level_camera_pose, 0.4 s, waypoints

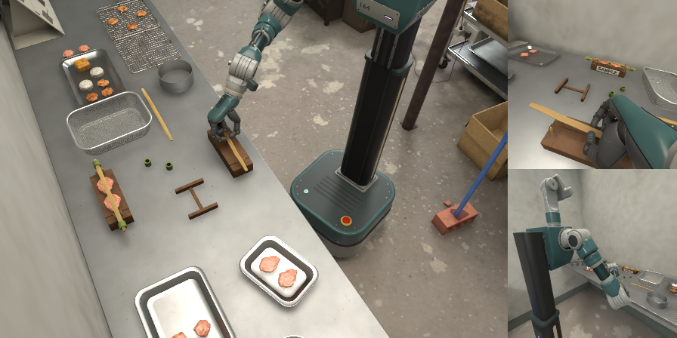R -86 1063 918, 20 89 -41, -90 0 -43, 2, tips 18 33 107, 19 56 108, 6 44 65, -10 41 59, -21 41 53. Base. Camera 1134, 0 80 61, 100 1 0
R478766479520589459410500457002t500500500i500500500m500500500r500500500l500500500 B500500500

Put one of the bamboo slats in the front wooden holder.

R479766481520589459410500456000t500503498i501496498l501499500
